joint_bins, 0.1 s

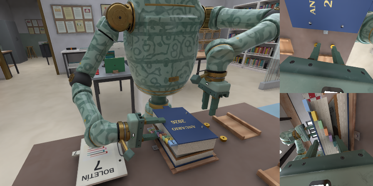R joints 2 39 -16 88 -81 86 -38, 354 -189 85, 8 99 -13, -2 -13 -99, 55. L joints 91 13 -110 105 104 -85 -164, 370 11 123, 1 0 -100, -98 22 -1, 38. Torso joints 380. Base. Camera 714 -401 403, -86 33 -40, 37 93 -3

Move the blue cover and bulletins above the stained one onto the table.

128 126 127 129 127 126 130 125 128 128 128 128 128 128 128 87 128 128 128 128
